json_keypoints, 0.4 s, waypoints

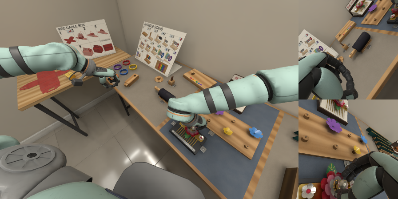R 395 -81 862, 0 0 -100, 29 -96 0, 24, tips 12 21 105, 20 57 105, 6 58 106. L 421 317 992, 0 0 -100, -76 65 0, 0, tips 15 -33 90, 17 -42 91, 6 -37 57. Base. Camera 162 30 1316, 57 24 -79, 32 -94 -6
{"right": {"points": [394.7, -80.2, 981.7, 388.9, -59.5, 861.6, 401.6, -101.6, 861.8], "thumb": [12.3, 20.7, 104.7], "index": [19.8, 57.0, 105.0], "middle": [5.6, 57.7, 105.5]}, "left": {"points": [421.3, 317.5, 1111.8, 413.4, 323.8, 991.8, 428.7, 310.8, 991.8], "thumb": [14.5, -32.6, 90.0], "index": [17.1, -41.8, 91.4], "middle": [5.6, -36.9, 57.0]}, "base": [0.0, 0.0, 0.000]}

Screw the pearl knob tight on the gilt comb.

{"right": {"points": [393.7, -79.9, 981.8, 374.0, -71.2, 861.7, 414.3, -89.0, 861.9], "thumb": [12.4, 20.8, 104.7], "index": [19.7, 57.1, 105.0], "middle": [5.6, 57.6, 105.5]}, "left": {"points": [421.4, 317.0, 1111.9, 413.7, 323.5, 991.9, 428.9, 310.5, 991.9], "thumb": [15.1, -34.8, 89.7], "index": [17.2, -40.2, 89.7], "middle": [5.6, -36.9, 57.1]}, "base": [0.0, 0.1, 0.000]}
